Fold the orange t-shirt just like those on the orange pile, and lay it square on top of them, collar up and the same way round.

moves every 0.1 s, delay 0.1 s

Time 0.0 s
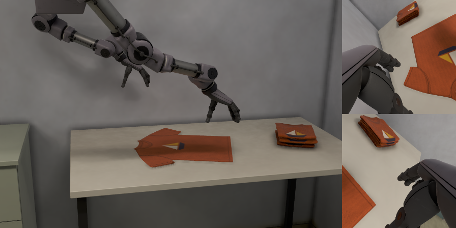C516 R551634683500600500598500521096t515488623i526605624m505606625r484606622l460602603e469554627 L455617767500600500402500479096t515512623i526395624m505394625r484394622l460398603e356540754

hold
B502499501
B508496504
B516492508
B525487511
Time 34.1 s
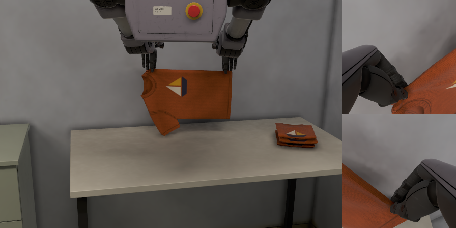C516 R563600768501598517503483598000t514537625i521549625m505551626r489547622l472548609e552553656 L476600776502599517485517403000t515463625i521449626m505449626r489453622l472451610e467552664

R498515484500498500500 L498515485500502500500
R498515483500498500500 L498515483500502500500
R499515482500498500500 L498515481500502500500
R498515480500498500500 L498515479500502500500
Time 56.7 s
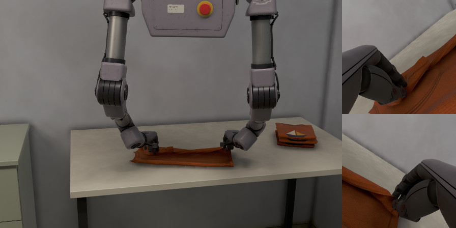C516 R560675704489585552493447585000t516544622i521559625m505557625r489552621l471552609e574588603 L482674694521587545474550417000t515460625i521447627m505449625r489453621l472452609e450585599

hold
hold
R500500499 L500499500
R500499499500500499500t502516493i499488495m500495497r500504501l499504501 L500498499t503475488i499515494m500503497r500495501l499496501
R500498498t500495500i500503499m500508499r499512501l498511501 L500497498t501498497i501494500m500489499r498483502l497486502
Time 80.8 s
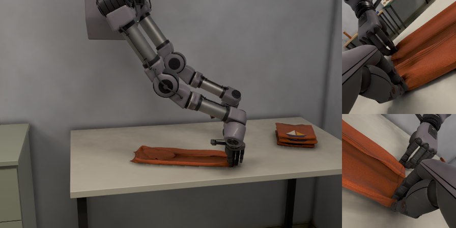C516 R561679673503598517517483597000t515540625i521553626m505553626r489547622l472548609e494589648 L563679710500598482501518598000t512454623i520453625m505449626r489453622l472451609e503587744

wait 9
L499501500
hold
hold
hold
hold
hold
R498498499500500499500 L498498500500500499500
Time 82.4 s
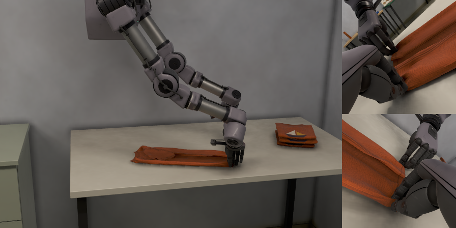C516 R561679673503598517517483597000t515540625i521553626m505553626r489547622l472548609e494589648 L563679710500598482501518598000t512454623i520453625m505449626r489453622l472451609e503586744

R497494499501500498500 L497494500499500498500
R495491499502500498500 L495491500497500498500
R496489499503500497500 L496488500496500497500
R497488499503500496500 L497487501496500497500i499517492
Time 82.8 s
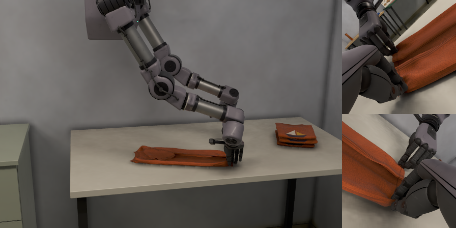C516 R559676672505598518517481597000t515541625i521554626m505553626r489547622l472548609e489592648 L562677710503598480501520598000t512454623i520453624m505449626r489453622l472451609e498590745

R496487499503500496500 L496487501496500497500
R496487499503500496500 L496487501497500497500
R497488500504500497500 L497488501497500497500t504499500i500499500m500502499r500496500l499496500
R497490499503500497500t505533484 L497490500497500498500
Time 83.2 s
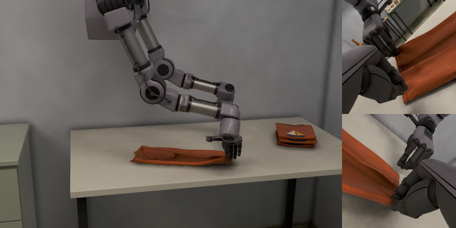C516 R558671672511597523515476596000t515541625i521554626m505553626r489547622l472548609e481595647 L561671710507597475502524597000t512454623i520453625m505449626r489453622l472451609e490594746

R498492499502499497500 L498492501497500498500t504492497i500504498m500504498
R498495500 L499495501t503487495i499508496m500505497l500499500
Lt502492497i500505498m500504498
Lt502498499i500502499m500502499
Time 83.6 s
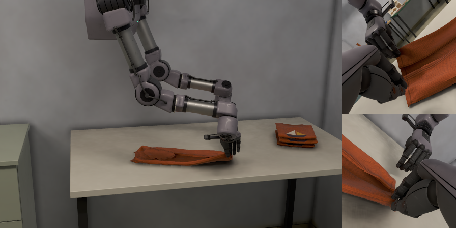C516 R557667672514596526514472595000t515541625i521554626m505553627r489547622l472548609e477597646 L560667710510595472503528596000t513455623i521449625m505449626r489450622l471448609e486596747

Lt502500499i500501499m500501499
Li500501499
Lt501499499i500501500
L500500499501500500500t501501500i500499501m500499500r500498500l500498500
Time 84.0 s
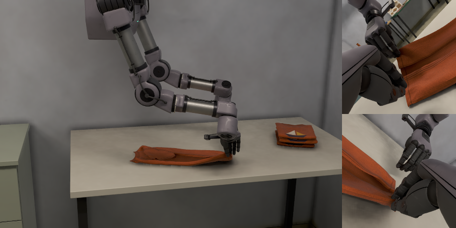C516 R557667672514596526514472595000t515541625i521554626m505553627r489547622l472548609e477597646 L560667710510595472503528596000t513456623i521448625m505448625r489449622l471448609e486596747

L501501498502500501500t501511501i501490502m500491501r499489501l498490501
L501502496503500501500t500521501i502482501m500478503r499485500l497486501
L502503496504500502500t500522501i502480500m500484500r498483500l497484500
L502504495505500502500t500515500i501485500m500489499r499490499
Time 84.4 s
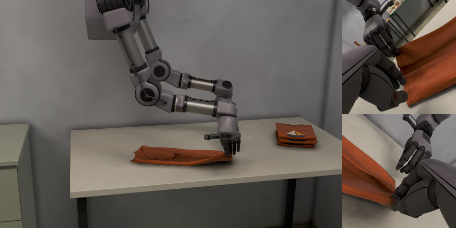C516 R557667672514596526514472595000t515541625i521554626m505553627r489547622l472548609e477597646 L560668709509596475503525597020t514470624i522436627m505434628r488438622l469437610e486596746

L502504495506500502500i501493499m500495498r499491500l499493499
L502504496506500502500t501502500l499495500
L502505496506499503500i500500499r500497500
L502506497506499502500i500501500
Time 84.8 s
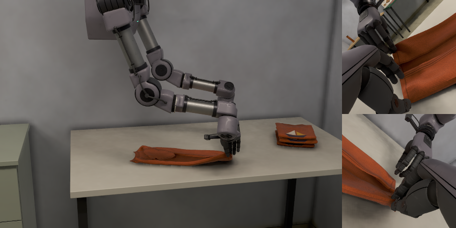C516 R557667672514596526514472595000t515541625i521554626m505553627r489547622l472548609e477597646 L561670708505598483502517599039t514480624i523426626m505427626r487427622l467427609e489594742

L501507497505500502500t500499501i500501500
L501508498504500502500t500499500m500501500
L501508499503500502500
L501508499502500501500
